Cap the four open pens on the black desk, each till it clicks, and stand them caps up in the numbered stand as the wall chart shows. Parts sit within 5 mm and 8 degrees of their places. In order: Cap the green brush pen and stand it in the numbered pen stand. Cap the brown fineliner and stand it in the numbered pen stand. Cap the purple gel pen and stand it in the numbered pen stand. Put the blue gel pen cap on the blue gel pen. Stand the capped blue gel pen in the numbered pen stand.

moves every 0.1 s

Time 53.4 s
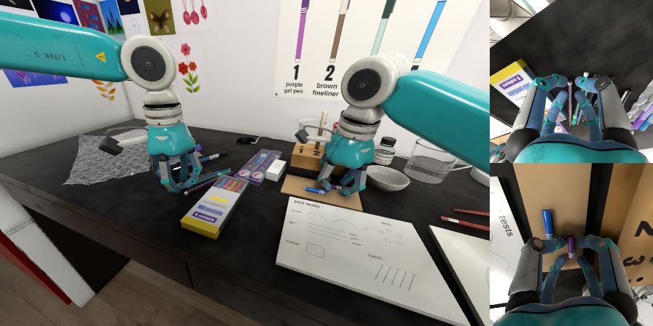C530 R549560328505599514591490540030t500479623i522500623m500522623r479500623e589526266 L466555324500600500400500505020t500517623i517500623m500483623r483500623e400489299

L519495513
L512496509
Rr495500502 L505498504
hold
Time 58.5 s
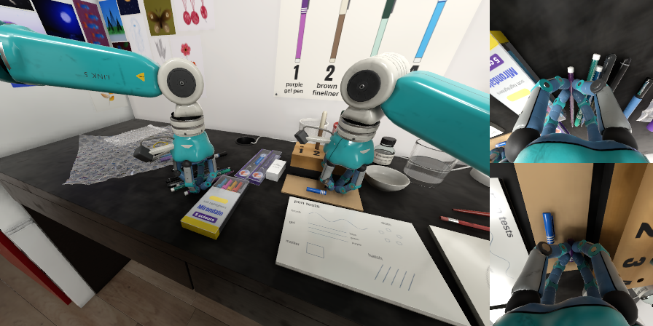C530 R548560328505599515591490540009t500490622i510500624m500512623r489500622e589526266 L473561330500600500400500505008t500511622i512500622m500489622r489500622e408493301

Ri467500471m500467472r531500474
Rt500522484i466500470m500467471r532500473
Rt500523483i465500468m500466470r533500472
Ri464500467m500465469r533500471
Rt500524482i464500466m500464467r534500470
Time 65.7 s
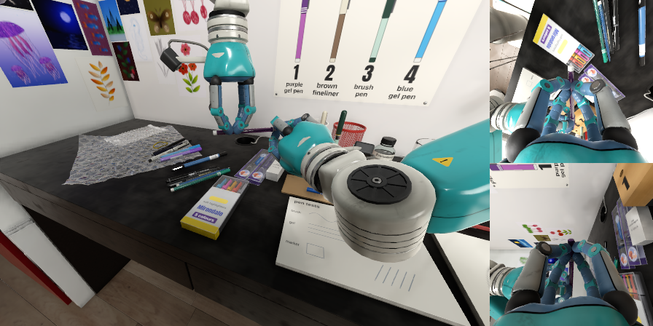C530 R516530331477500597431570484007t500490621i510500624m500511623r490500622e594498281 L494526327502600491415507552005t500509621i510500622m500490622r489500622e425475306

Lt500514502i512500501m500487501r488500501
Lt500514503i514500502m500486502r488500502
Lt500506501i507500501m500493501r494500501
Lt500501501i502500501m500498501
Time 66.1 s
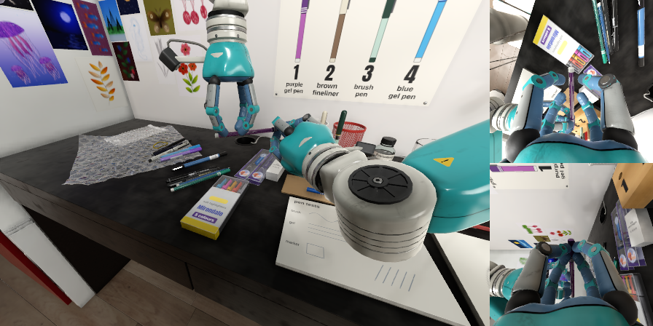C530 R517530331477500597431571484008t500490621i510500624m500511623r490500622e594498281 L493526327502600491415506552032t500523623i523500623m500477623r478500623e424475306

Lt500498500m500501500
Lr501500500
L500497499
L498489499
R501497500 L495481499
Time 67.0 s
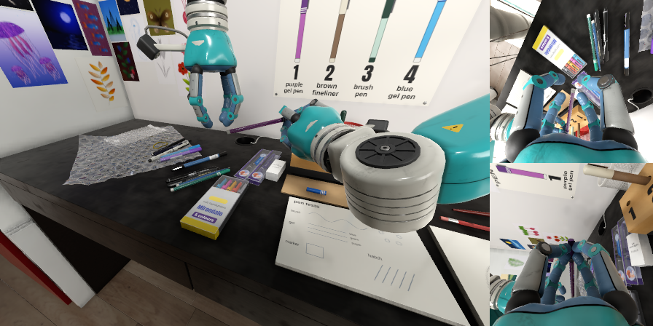C530 R523525335485502599447584490008t500490621i510500624m500511623r490500622e596491283 L485524330502600494410504543030t500522623i522500623m500478623r479500623e418473306

R515481513500515459500e482465514 L470539509503487502500
R515481513497515457500 L471540509503487501500
R516481513494514456500 L473538509503487501500
R516481513492513456500 L475535508503488501500
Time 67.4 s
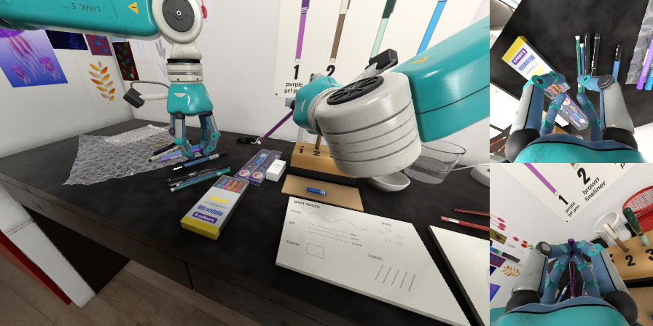C530 R530517341509509599506599490007t500491621i510500624m500511623r490500622e588476288 L473542334500600498403501525030t500522623i522500623m500478623r479500623e409481303

R516483515489513457500 L481527506502490501500
R516487518487512458500 L487518504502494500500
R514494520486510463500 L494508502501497500500
R512500522487508471500
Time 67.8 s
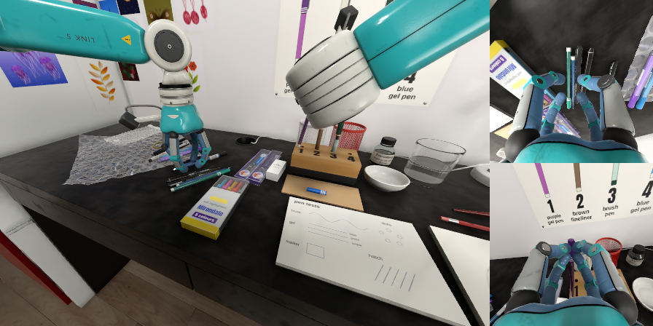C530 R537514350532515594556577469007t500491621i510500624m500511623r490500622e580464289 L468549336500600500401500517030t500522623i522500623m500478623r479500623e405485301

R509504521492504484500 L500498499
R508505518
R505503510500500499500
hold
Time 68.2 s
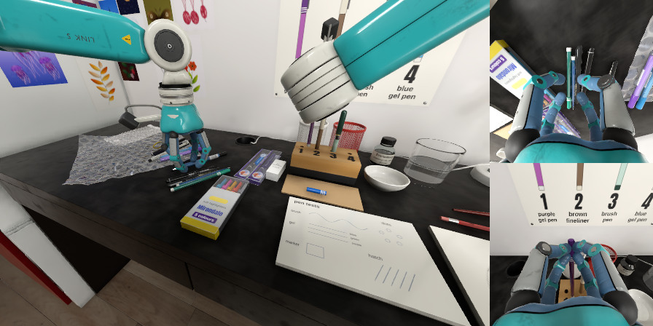C530 R540516356536516592562570464007t500491621i510500624m500511623r490500622e577464290 L468549336500600500401500517030t500522623i522500623m500478623r479500623e405485301

hold
hold
hold
R498499505497500500500
R496500511494500500500
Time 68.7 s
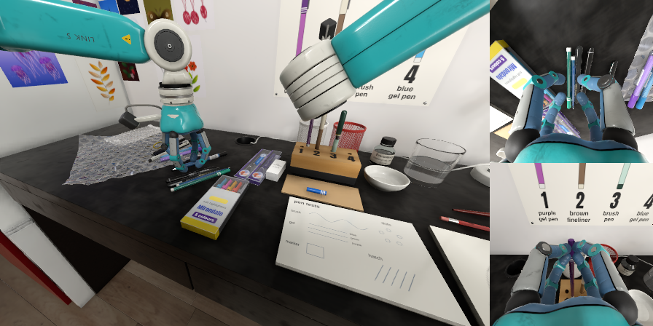C530 R539516358536518592562568462007t500491621i510500624m500511623r490500622e577464290 L468549336500600500401500517030t500522623i522500623m500478623r479500623e405485301

R496500515493500500500
R497500515492500501500
R498500513493500501500
R498501510494500501500
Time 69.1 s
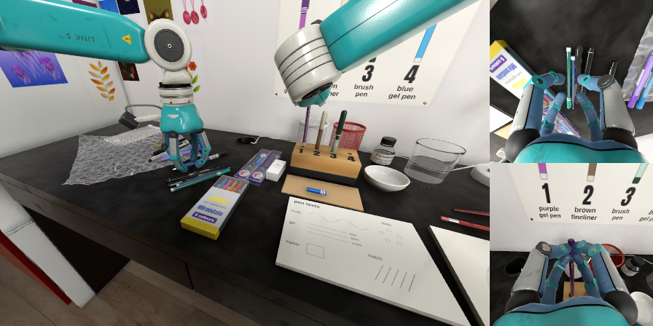C530 R538517364536528589562565455007t500491621i510500624m500511623r490500622e575464290 L468549336500600500401500517030t500522623i522500623m500478623r479500623e405485301

R499502507496500501500
R500503504
R500504502
R500505501
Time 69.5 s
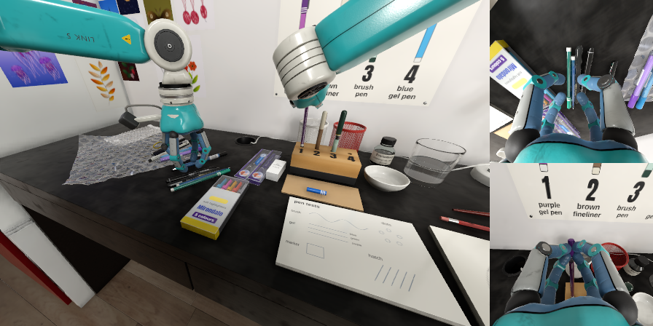C530 R538520366535531588561564453007t500491621i510500624m500511623r490500622e574465290 L468549336500600500401500517030t500522623i522500623m500478623r479500623e405485301

R501503503
R501501504
R500500498505500499500e496500500
R498500489510500498500
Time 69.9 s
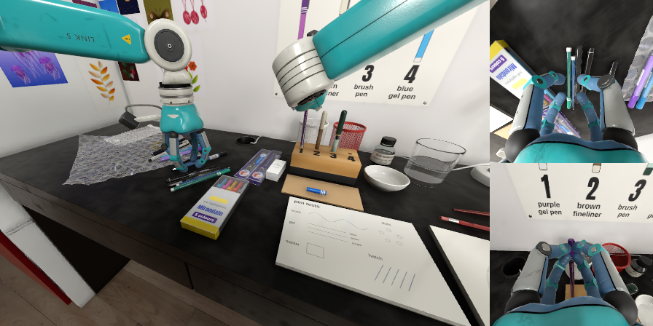C530 R538521366536526590562565456007t500490621i510500624m500511623r490500621e573466290 L468549336500600500401500517030t500522623i522500623m500478623r479500623e405485301

R496500482514500497500
R496501479517500497500
R497502477518500497500
R496502478517500497500
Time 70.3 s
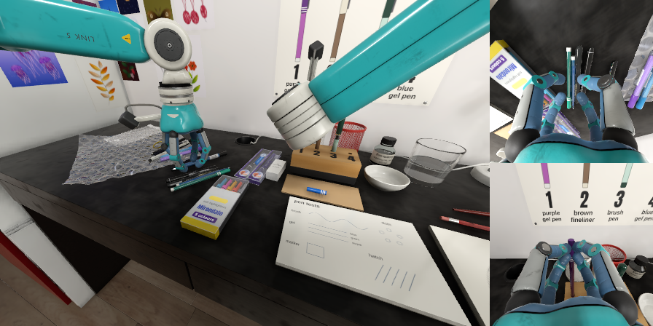C530 R537521358536503593565571473007t500491621i510500624m500511623r490500621e570471290 L468549336500600500401500517030t500522623i522500623m500478623r479500623e405485301

R497501486511500498500
hold
hold
hold
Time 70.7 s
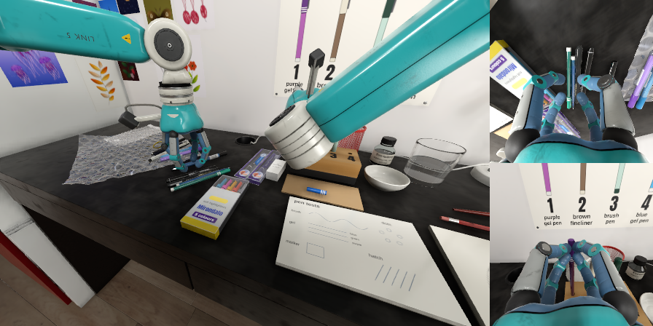C530 R536521355536497593565572477007t500491621i510500624m500511623r490500621e568474290 L468549336500600500401500517030t500522623i522500623m500478623r479500623e405485301

R499505497504500498500i459500454r538500462
R499512495507500497500
R499515496506500498500
R500512498504500499500
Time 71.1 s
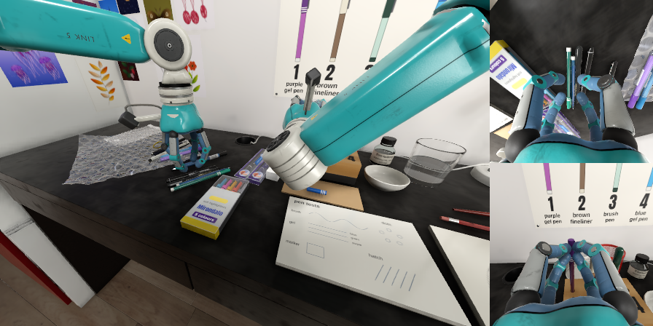C530 R536526354536489593567572483007t500491621i510500624m500511623r490500621e566479290 L468549336500600500401500517030t500522623i522500623m500478623r479500623e405485301

R500507499
R500502499
hold
hold
Rt500522483i465500467m500466470r531500473 Lt500495500i495500500m500504500r504500500
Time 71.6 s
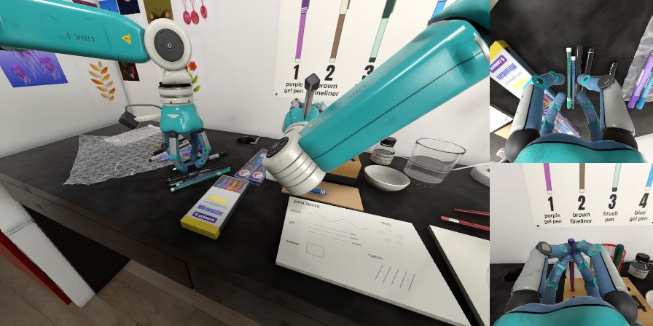C530 R536527354536487593568572484007t500490621i510500624m500511623r490500621e565481290 L468549336500600500401500517030t500522623i522500623m500478623r479500623e405485301

Rt500508495i485500491m500486492r513500493 Lt500495498i493500497m500507497r507500497
Rt500499500i501500500m500501500r499500500 Lt500484492i477500488m500522488r522500488
Rt500498500i502500500m500502500r498500500 Lt500496499i494500498m500505498r505500498
Rt500497500i503500500m500503500r497500500 Lt500487494i482500490m500517491r517500491
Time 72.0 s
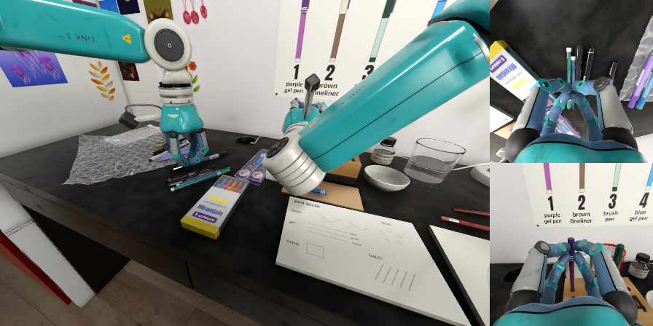C530 R536527354536487593568572484011t500488621i513500624m500513623r488500622e565481290 L468549336500600500401500517007t500511620i508500618m500491618r491500618e405485301

Rt500496500i504500500m500504500r496500500 Lt500507504i509500506m500492506r491500506
Rt500492501i510500499m500510500r491500501 Lt500496498i494500497m500506498r506500498
Rt500493501i509500499m500508500 Lt500508504i510500505m500491505r490500505
Rt500494501
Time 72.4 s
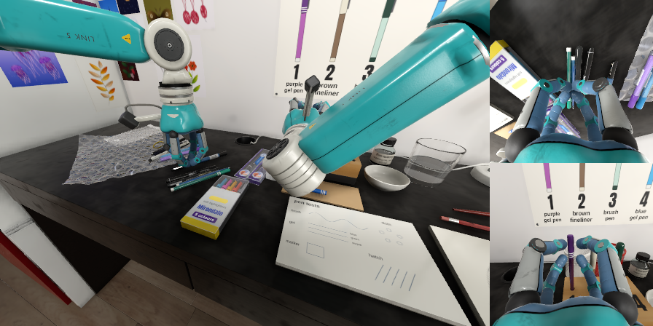C530 R536528354536488593568572483026t500481622i520500623m500521623r481500622e565482290 L468549336500600500401500517009t500512621i510500620m500489620r490500620e405485301

Rt500497501i503500500 Li509500504
Rt500498501
Lr498500501
hold
Rr499500500
R500498498
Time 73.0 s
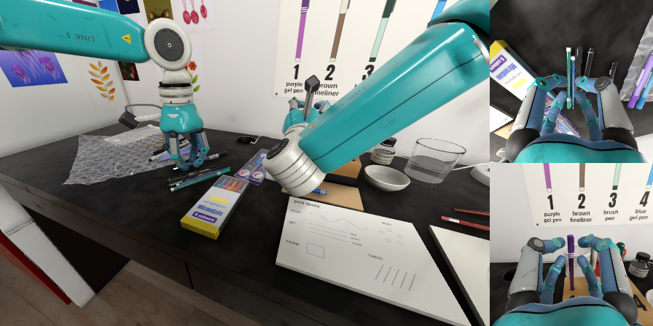C530 R536528354536488593568572483030t500478623i522500623m500522623r479500623e565481290 L468549336500600500401500517020t500517623i517500623m500483623r483500623e405485301

R496497489
R492497480500500501500
R491498476500499510500
R492498477501499521500
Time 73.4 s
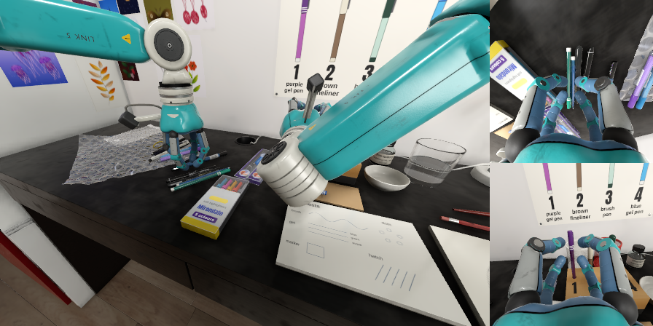C530 R533527346536492593560578484030t500478623i522500623m500522623r478500623e565481290 L468549336500600500401500517020t500517623i517500623m500483623r483500623e405485301

R495500482501499533500
R497501488502500541500
R499501491502502544500
R500501491502504544500
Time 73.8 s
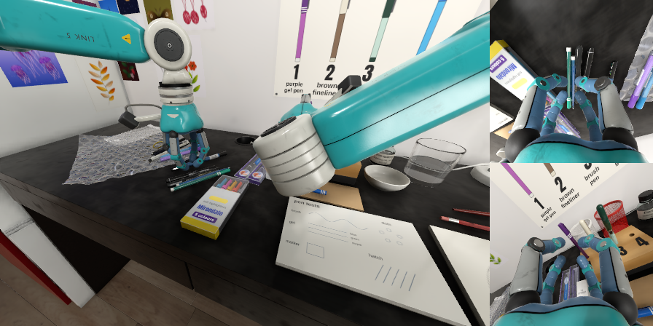C530 R532529341537512592505599485030t500478623i522500623m500522623r478500623e574485289 L468549336500600500401500517020t500517623i517500623m500483623r483500623e405485301

R500502492503506544500
R500504492502509544500e519520492
R501504493501512543500
R501504493502514543500
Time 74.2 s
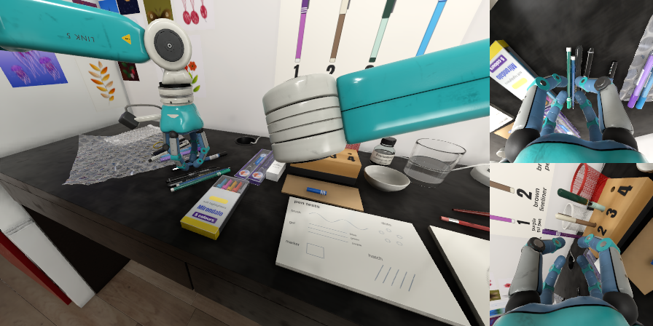C530 R532531338535534587442581491030t500478623i522500623m500522623r478500623e583494286 L468549336500600500401500517020t500517623i517500623m500483623r483500623e405485301

R502505494502516542500
R502505494501518541500
R502505494500520540500
R502506494500522539500
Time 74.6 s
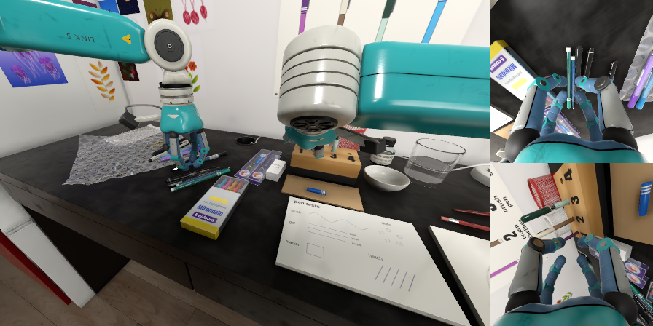C530 R533534336531555578407533514030t500478623i522500623m500522623r478500623e587506280 L468549336500600500401500517020t500517623i517500623m500483623r483500623e405485301

R502506494499524537500
R502506494499526536500
R502505494498528534500e491523487
R502505495497530533500e488521487
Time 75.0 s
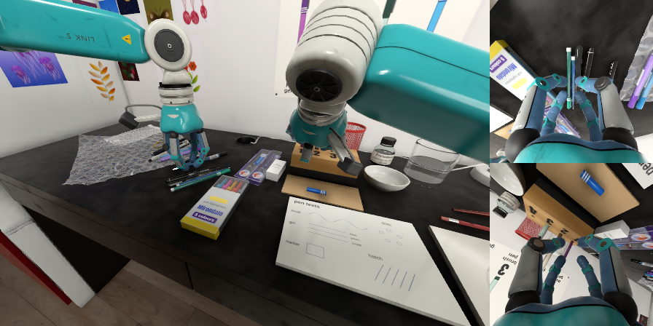C530 R533537333526570566412490546030t500478623i522500623m500522623r478500623e585518273 L468549336500600500401500517020t500517623i517500623m500483623r483500623e405485301

R502505495497532532500e485521487
R502506494497534530500
R502506494496535527500
R501506494495536526500
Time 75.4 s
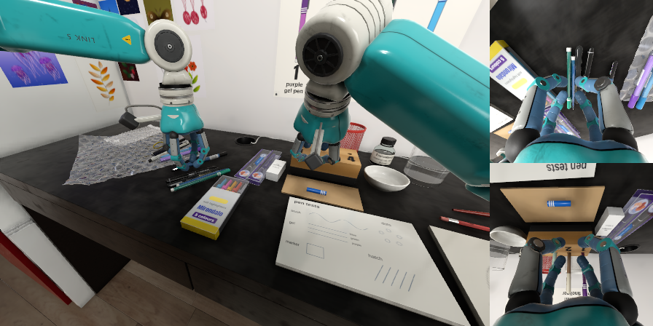C530 R534541331519586547464462585030t500478623i522500623m500522623r478500623e577527268 L468549336500600500401500517020t500517623i517500623m500483623r483500623e405485301

R502506494494537524500
R502506495493538522500e493500501
R502505495492539520500e512487512
R503505495491540518500e517483514
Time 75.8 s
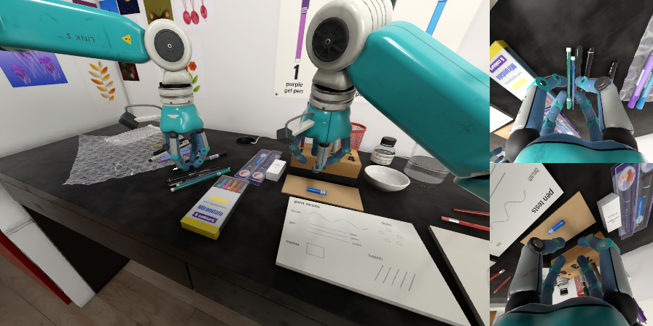C530 R535544328511596527528471591030t500478623i522500623m500522623r478500623e574527268 L468549336500600500401500517020t500517623i517500623m500483623r483500623e405485301

R502505495491541516500e513486511
R501505495490542514500e508489508
R502506495489540511500e506491506
R502505495490537508500e504493505
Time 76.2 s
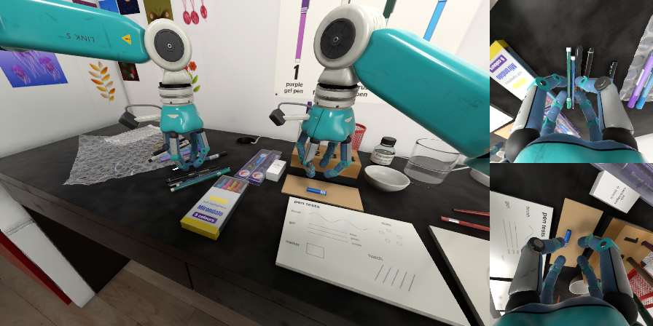C530 R535547326504599509574491566030t500478623i522500623m500522623r478500623e578522272 L468549336500600500401500517020t500517623i517500623m500483623r483500623e405485301

R502504496492528506500e503496503
R501502497494519504500e502498501
R500500498497509501500
R500499499500503500500
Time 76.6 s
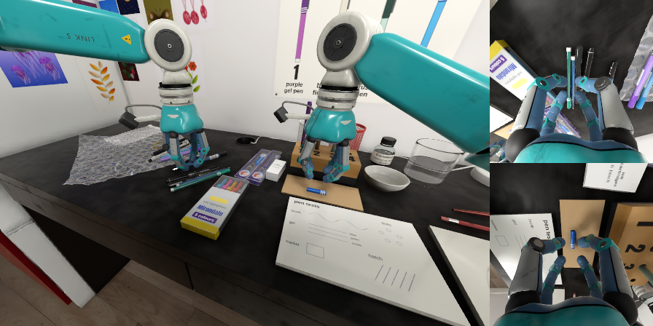C530 R536549325500600499591500541030t500478623i522500623m500522623r478500623e579521273 L468549336500600500401500517020t500517623i517500623m500483623r483500623e405485301

hold
R500499499500500500500
hold
L499499499500502500500
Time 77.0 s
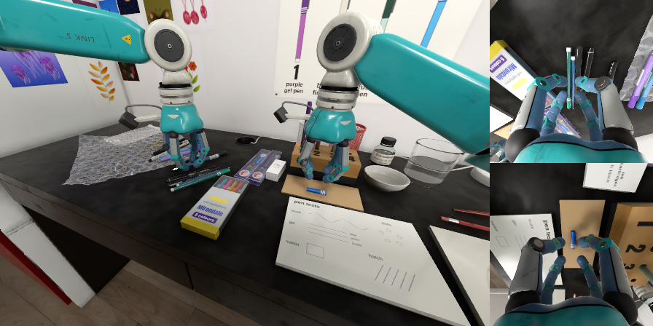C530 R536549325500600499591500541030t500478623i522500623m500522623r478500623e579521273 L468549336500600500401500517020t500517623i517500623m500483623r483500623e405485301

L497499499500508500500
L493501498500515500500
L489503495500519500500
L487504491500520500500
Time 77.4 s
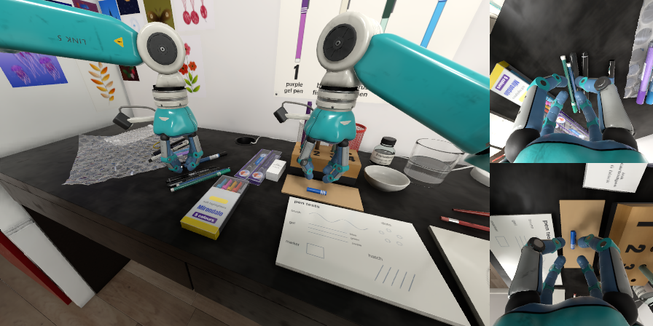C530 R536549325500600500591500541030t500478623i522500623m500522623r478500623e579521273 L465550334500600500408500539020t500517623i517500623m500483623r483500623e402485300

L485505489500520500500
L483507488500520499500
L483508488500520499500
L485509489500520500500
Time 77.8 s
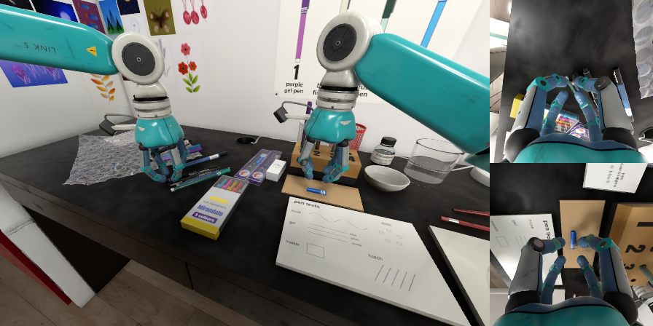C530 R536549325500600500591500541030t500478623i522500623m500522623r478500623e579521273 L458553330500600500421500561020t500517623i517500623m500483623r483500623e395485297

L489509491500520500500
L492509494500518500500
L496509496500511500500
L499508498500504500500
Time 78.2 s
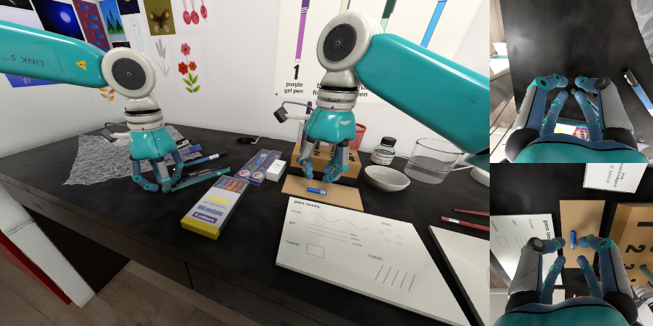C530 R536549325500600500591500541030t500478623i522500623m500522623r478500623e579521273 L455558328500600500439500579020t500517623i517500623m500483623r484500623e392486295

L500507499
L500506499
L501503498
L503500496
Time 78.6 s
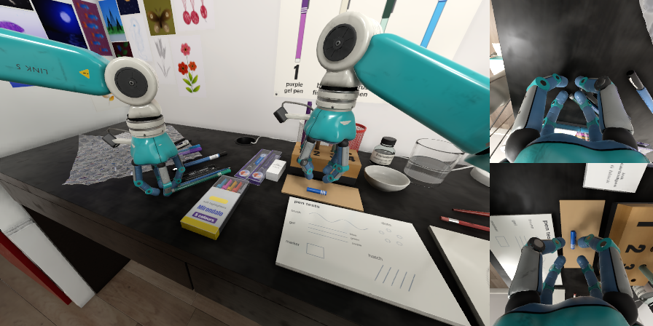C530 R536549325500600500591500541030t500478623i522500623m500522623r478500623e579521273 L455561327500600500439500579020t500517623i517500623m500483623r483500623e393488295

L504499493
L505499492
L505499492
L505498492
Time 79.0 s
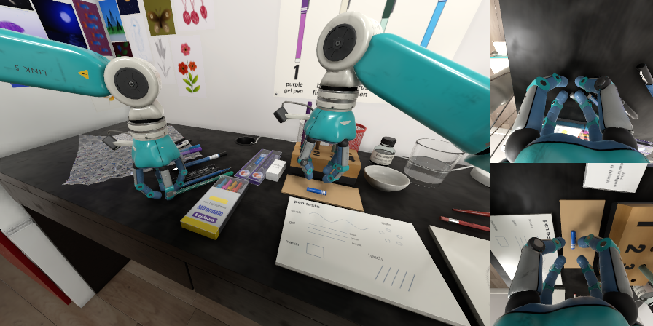C530 R536549325500600500591500541030t500478623i522500623m500522623r478500623e579521273 L457561324500600500439500579020t500517623i517500623m500483623r483500623e393488295

L503498494
L501499498
L496499505
L492498511
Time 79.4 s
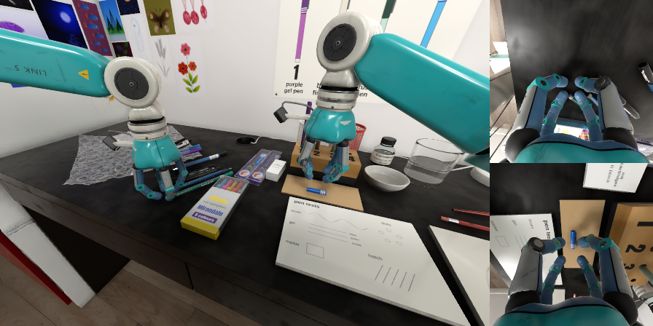C530 R536549325500600500591500541030t500478623i522500623m500522623r478500623e579521273 L457561325500600500439500579020t500517623i517500623m500483623r483500623e393488295

L490498513
L491498512
L493499510
L495499508
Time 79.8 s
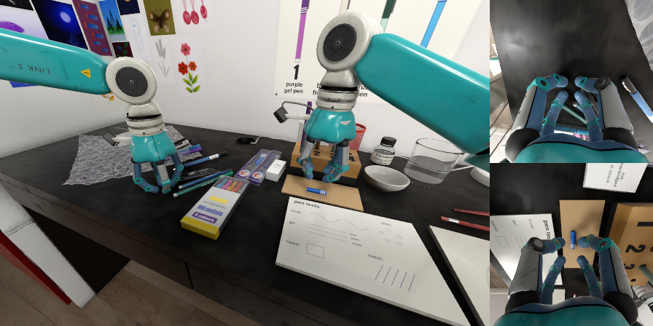C530 R536549325500600500591500541030t500478623i522500623m500522623r478500623e579521273 L453561330500600500439500579020t500517623i517500623m500483623r483500623e392488295

L496498506
L497497504500499500500
L498491501500492500500
L501486499501484500500
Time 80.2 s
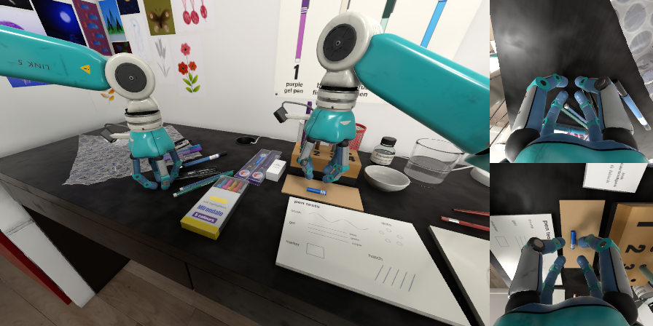C530 R536549325500600500591500541030t500478623i522500623m500522623r478500623e579521273 L452558332500600500433500574020t500517623i517500623m500483623r483500623e392487295

L507485500501481500500
L513487502500480500500e509494506
L518489503500480500500
L519492504500480501500
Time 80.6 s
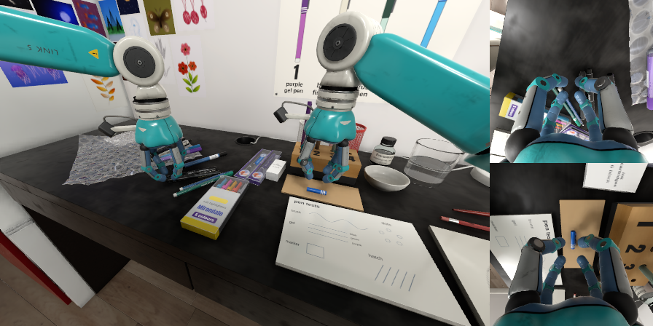C530 R536549325500600500591500541030t500478623i522500623m500522623r478500623e579521273 L458554333500600500414500551020t500517623i517500623m500483623r483500623e395485297

L519494505500480501500
L518496505500480500500
L515497504500481500500
L510498503500482500500
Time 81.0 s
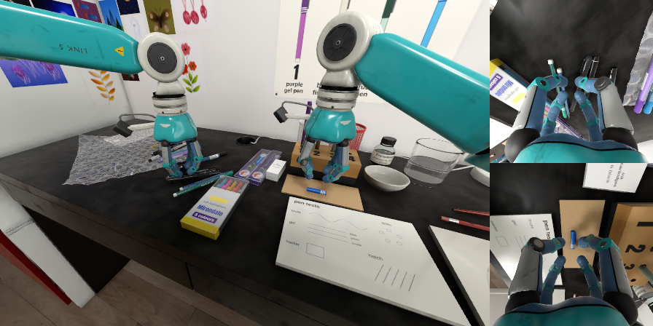C530 R536549325500600500591500541030t500478623i522500623m500522623r478500623e579521273 L465553335500600499403500524020t500517623i517500623m500483623r483500623e402486300

L505498501500488500500
hold
L500499499
hold
L499499498
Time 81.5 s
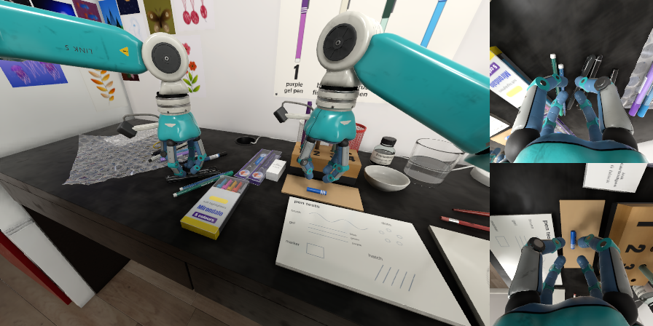C530 R536549325500600500591500541030t500478623i522500623m500522623r478500623e579521273 L466553335500600499401500517020t500517623i517500623m500483623r483500623e403487300

L495500495
L489502491
L484504486
L481507484
